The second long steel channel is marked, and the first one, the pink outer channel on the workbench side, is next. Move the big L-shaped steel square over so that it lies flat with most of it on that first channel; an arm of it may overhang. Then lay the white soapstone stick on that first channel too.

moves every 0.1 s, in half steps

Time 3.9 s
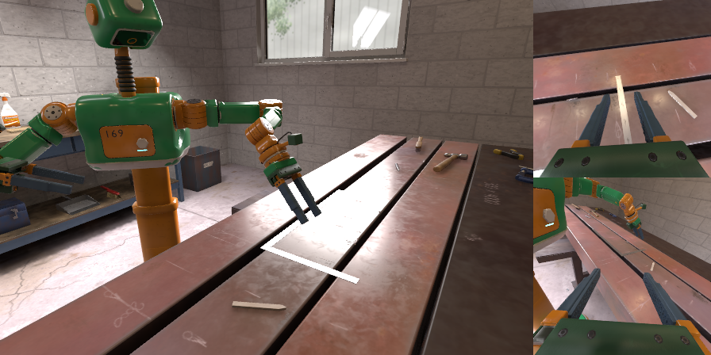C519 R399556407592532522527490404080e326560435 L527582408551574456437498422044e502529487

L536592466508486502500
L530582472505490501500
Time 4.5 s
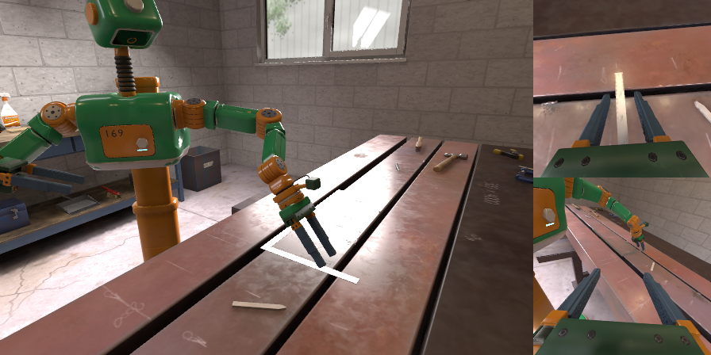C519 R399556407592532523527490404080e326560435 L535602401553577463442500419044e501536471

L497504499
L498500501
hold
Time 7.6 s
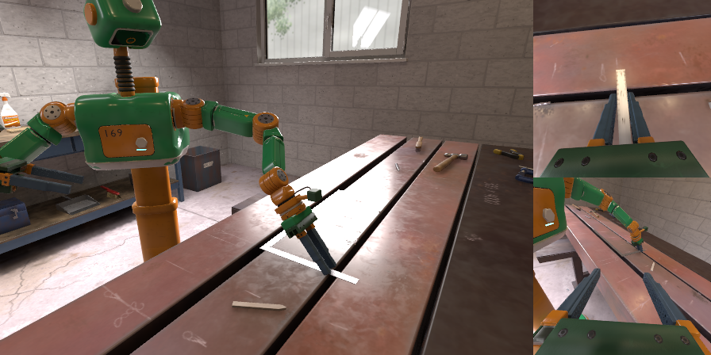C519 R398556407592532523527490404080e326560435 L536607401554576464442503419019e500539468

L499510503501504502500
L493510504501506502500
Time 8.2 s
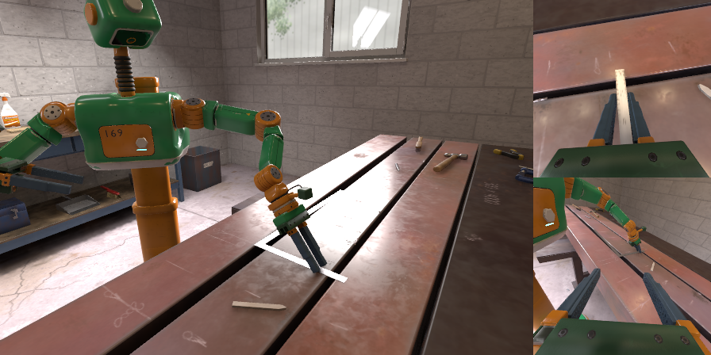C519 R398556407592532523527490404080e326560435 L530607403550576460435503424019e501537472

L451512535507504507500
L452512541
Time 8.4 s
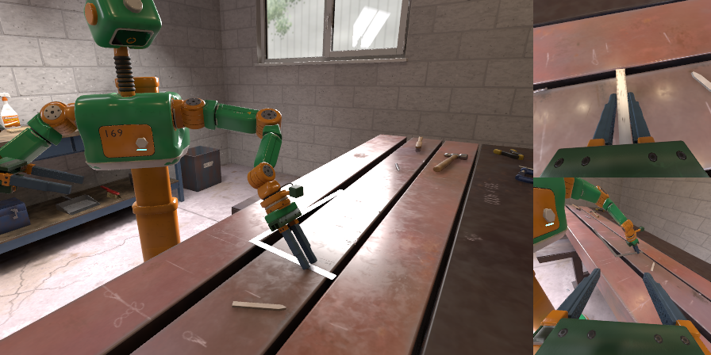C519 R398556407592532523527490404080e326560435 L526607405549578460434502425019e501537474

L458512547507500507500
L463512551507498507500
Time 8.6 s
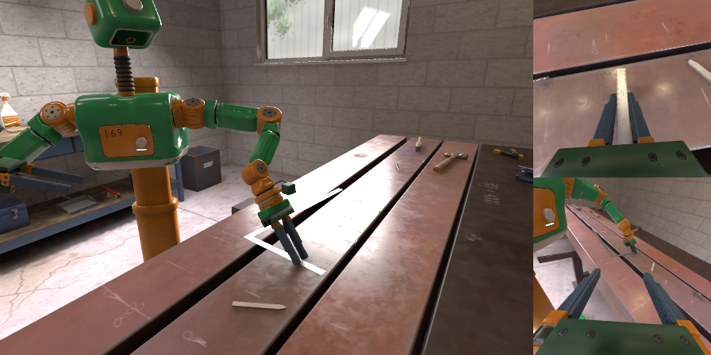C519 R398556407592532523527490404080e326560435 L520607411547579461434502425019e502536477

L471512555506494506500
L475512560506492506500
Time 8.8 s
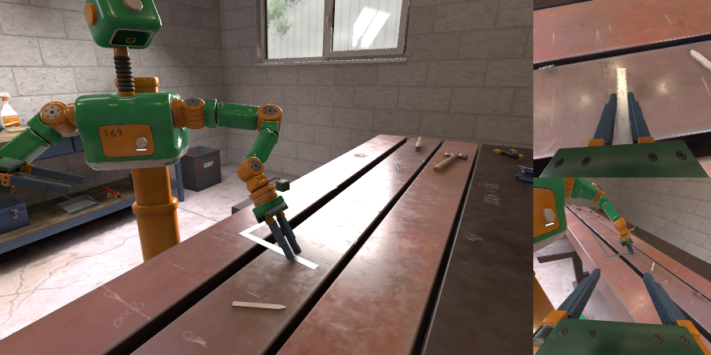C519 R398556407592532523527490404080e326560435 L517607417547580463436502424019e502535481

L481512561506490506500
L484512562506488506500
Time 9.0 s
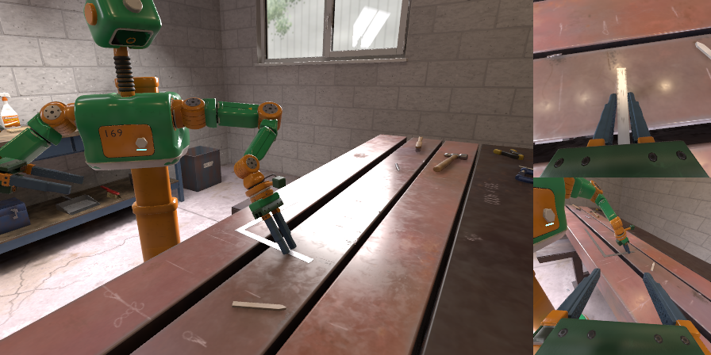C519 R398556407592532523527490404080e326560435 L515608423547581465438502421019e502533484

L486510562506488506500
L491510562506488506500
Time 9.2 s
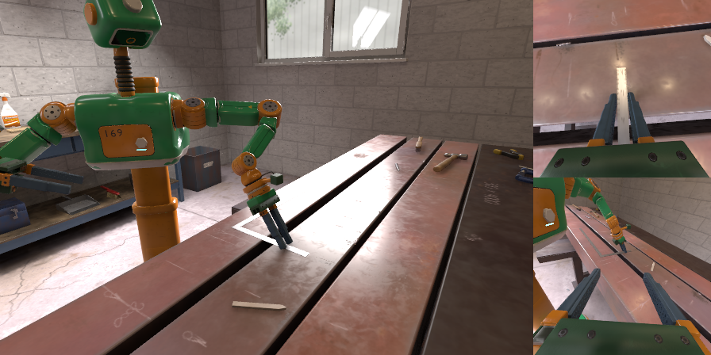C519 R398556407592532523527490404080e326560435 L513608427547582467441502419019e502532487

L495510557505488504500
L498508550504490502500
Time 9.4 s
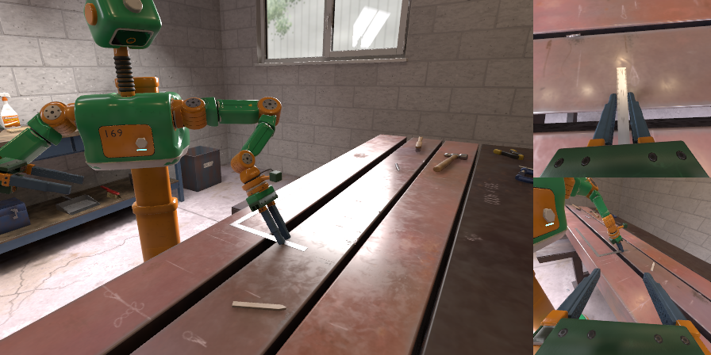C519 R398556407592532523527490404080e326560435 L513608434548582470445502417019e502530491

L499508536505492504500
L500508523
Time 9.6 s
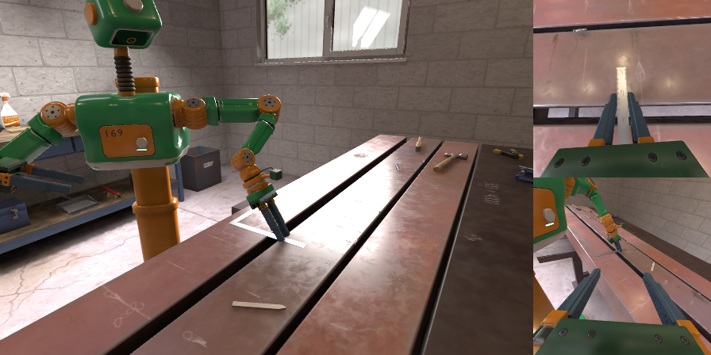C519 R398556407592532523527490404080e326560435 L512608437548583472447502415019e502529493

hold
hold
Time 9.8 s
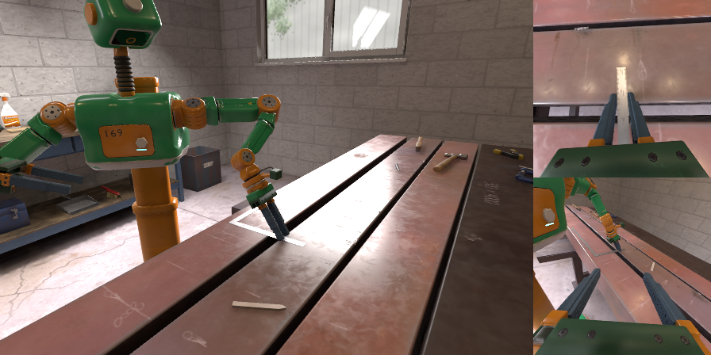C519 R398556407592532523527490404080e326560435 L512608438548583472447502415019e501529493

L501502502500500500517
hold
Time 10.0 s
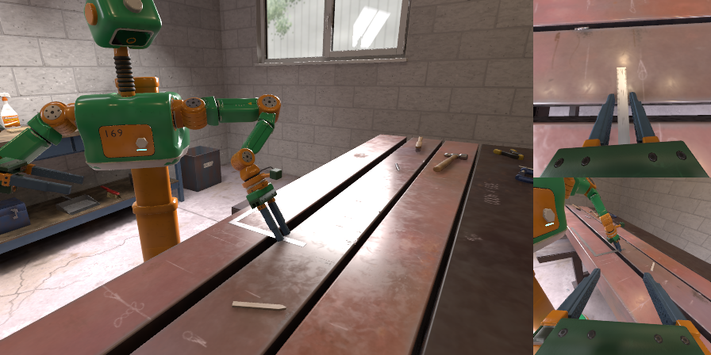C519 R398556407592532523527490404080e326560435 L512608438548583471447501415036e501528493

hold
hold
hold
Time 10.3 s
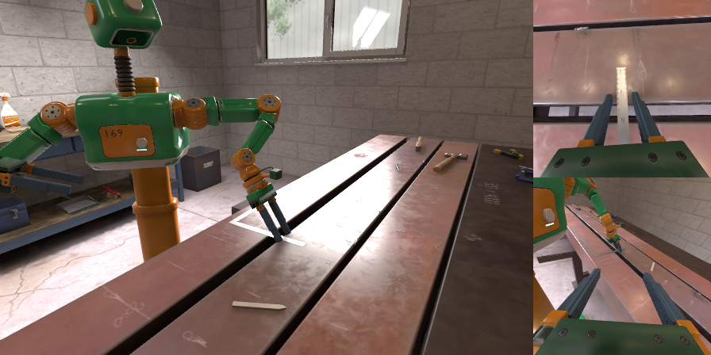C519 R398556407592532523527490404080e326560435 L512608438548583472447502415036e501529493

L501496502
L500490500503500501500
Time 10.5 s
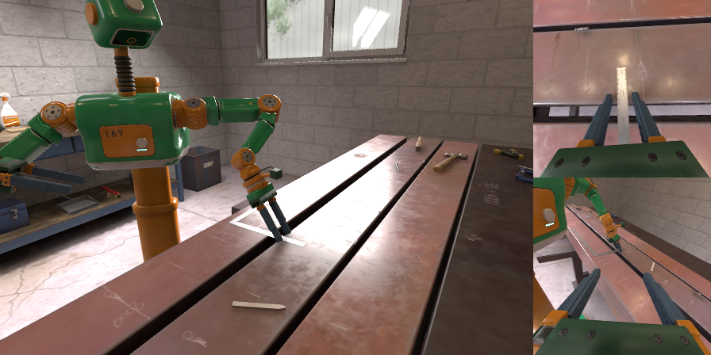C519 R398556407592532523527490404080e326560435 L513607438548583472447502415036e501528493

L495476484503498501500
L490460464
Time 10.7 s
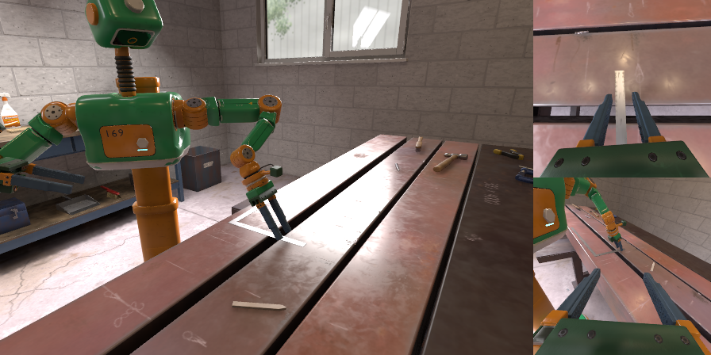C519 R399556407592532523527490404080e326560435 L512604435547584473448503415036e501528493

L482454440498496497500
L479456419495494491500
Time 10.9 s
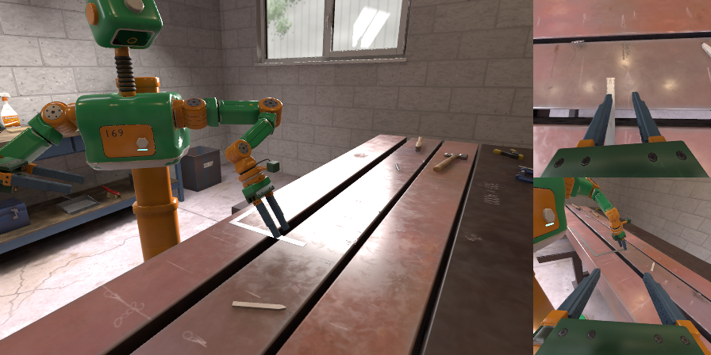C519 R398556407592532523527490404080e326560435 L510599428549583474450503414036e502530489

R498500501 L479464408494494490500
L477474404495492491500
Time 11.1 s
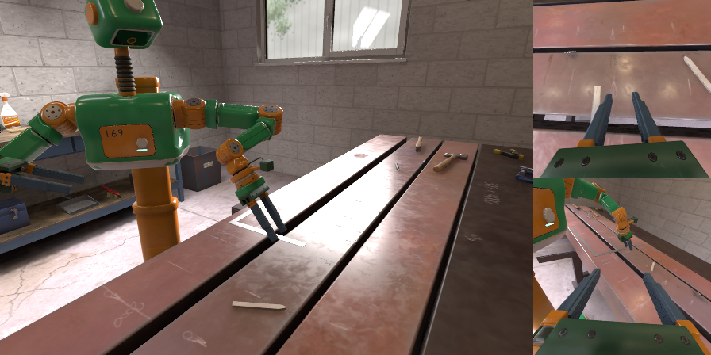C519 R398556407592532523527490404080e326560435 L508595418553581474452503412036e502534479

L476482402495492491500
L473486402492492491500
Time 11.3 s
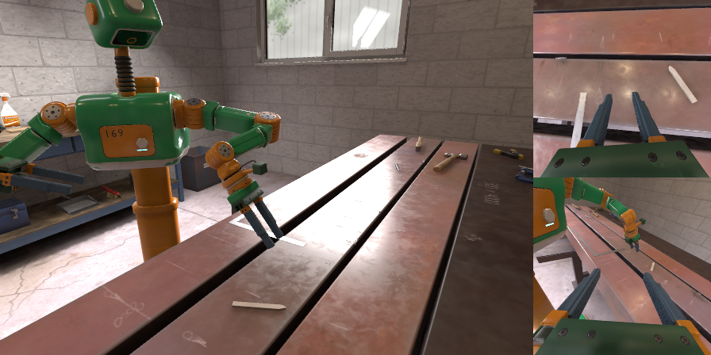C519 R399556407592532522527490404080e326560435 L505594407556579475455503411036e500537467

L473492402492494491500e455518403
L475502401492494491500e446514409
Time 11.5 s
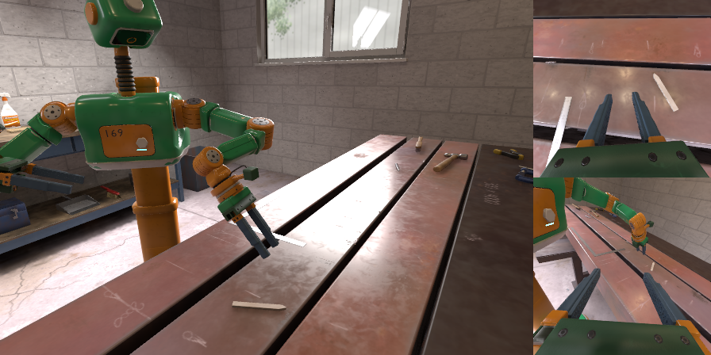C519 R398556407592532522527490404080e326560435 L502593396559577475458503409036e495539457

L476512402492494491500
L475520405491494494500
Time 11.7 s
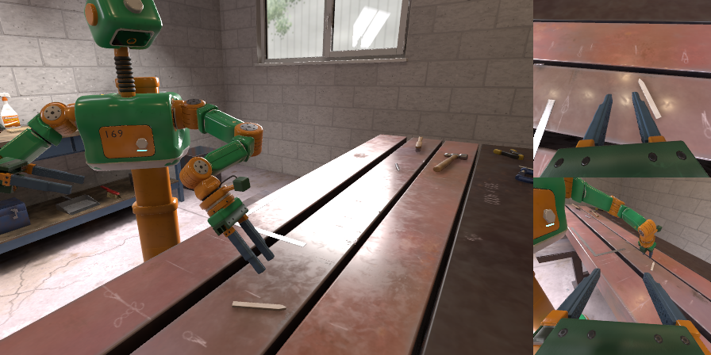C519 R398556407592532522527490404080e326560435 L500595388562575476460503408036e488541447

L479526419491496494500
L482534440494498494500
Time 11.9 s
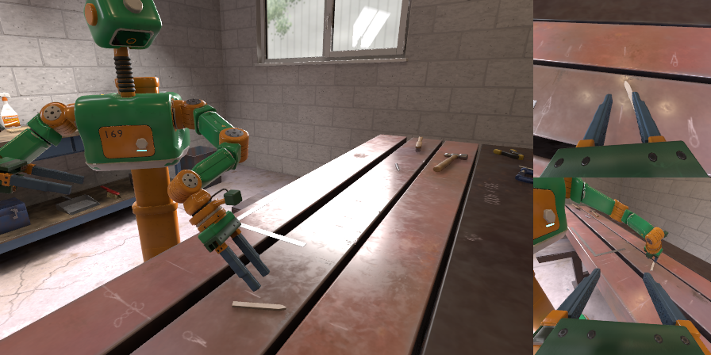C519 R398556407592532523527490404080e326560435 L498598377565573477463503407036e480543440

L489532462
L495524480
